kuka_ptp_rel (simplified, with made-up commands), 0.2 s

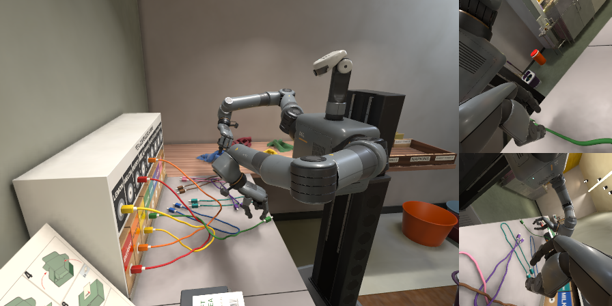R joints 95 133 -99 126 151 -66 -108, 382 -341 179, 40 16 -90, -13 98 12, 12, tips 17 26 124, 25 67 125, 6 43 74, -13 40 67. L joints 85 47 -81 114 129 -94 -119, 356 68 68, -9 -11 -99, 94 -33 -5, 13, tips 17 -26 123, 25 -67 125, 6 -44 75, -13 -40 67. Torso joints 553. Base. Camera 654 765 567, -26 -91 -33, -96 27 1

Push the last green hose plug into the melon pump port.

R: PTP_REL {A1 -0.05, A2 -0.03, A3 -0.09, A4 0.05, A5 -0.04, A6 0.13, A7 -0.08}
R: GRIP(12.8)
L: PTP_REL {A1 -1.27, A2 -1.49, A3 1.19, A4 0.39, A5 2.37, A6 -1.75, A7 -7.93}
L: GRIP(13.0)
SET_torso({t1 0.9})
